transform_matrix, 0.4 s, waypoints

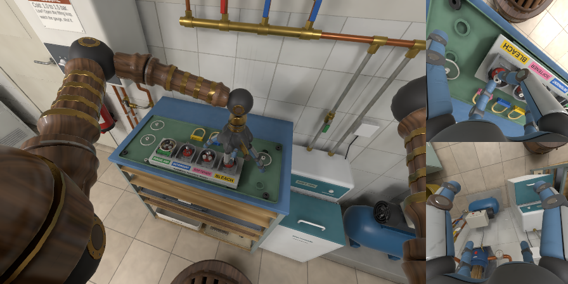R 516 -706 259, 0 0 -100, 84 54 0, 195, tips 0 -110 179, 109 0 179, 0 109 179, -109 0 179. L 561 89 99, 0 0 -100, -98 19 0, 12, tips 0 16 178, 129 0 170, 0 -16 179, -129 0 170. Base. Camera 112 23 706, 63 21 -75, 32 -95 0
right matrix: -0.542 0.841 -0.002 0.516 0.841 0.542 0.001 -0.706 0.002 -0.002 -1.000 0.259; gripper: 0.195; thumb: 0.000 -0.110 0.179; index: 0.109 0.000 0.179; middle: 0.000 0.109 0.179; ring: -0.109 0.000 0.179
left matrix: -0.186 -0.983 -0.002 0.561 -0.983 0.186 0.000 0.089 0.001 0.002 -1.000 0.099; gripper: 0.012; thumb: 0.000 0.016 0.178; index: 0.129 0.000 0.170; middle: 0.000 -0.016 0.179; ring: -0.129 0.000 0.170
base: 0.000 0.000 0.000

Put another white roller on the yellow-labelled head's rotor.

right matrix: -0.542 0.841 -0.002 0.516 0.841 0.542 -0.001 -0.706 0.001 -0.002 -1.000 0.259
left matrix: -0.178 -0.984 -0.003 0.560 -0.984 0.178 0.000 0.088 0.000 0.003 -1.000 0.080; gripper: 0.000; thumb: 0.000 0.013 0.177; index: 0.129 0.000 0.169; middle: 0.000 -0.011 0.176; ring: -0.130 0.000 0.170
